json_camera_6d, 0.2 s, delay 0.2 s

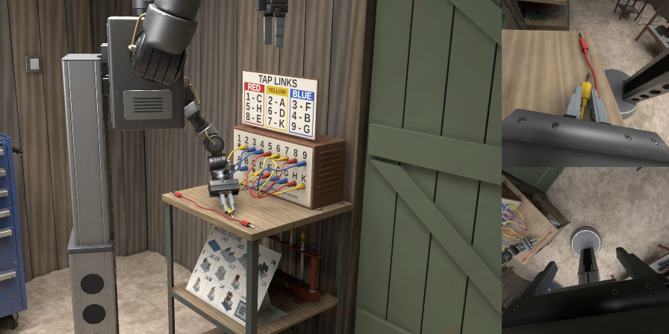R 59 -333 1510, -2 97 26, 21 26 -94, 110. L -80 157 2094, 23 81 -54, -95 7 -31, 15. Base. Camera 1510, 2 -97 -26
{"right": {"position": [0.059, -0.333, 1.510], "rotation": [0.978, -0.039, 0.204, 0.207, 0.255, -0.945], "gripper": 0.110}, "left": {"position": [-0.080, 0.157, 2.094], "rotation": [0.212, -0.583, -0.784, -0.950, 0.066, -0.306], "gripper": 0.015}, "base": [0.000, 0.000, 0.000]}

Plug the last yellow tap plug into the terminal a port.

{"right": {"position": [0.059, -0.333, 1.510], "rotation": [0.978, -0.038, 0.204, 0.207, 0.255, -0.945], "gripper": 0.110}, "left": {"position": [-0.079, 0.149, 2.092], "rotation": [0.213, -0.582, -0.785, -0.950, 0.066, -0.306], "gripper": 0.000}, "base": [0.000, 0.000, 0.000]}
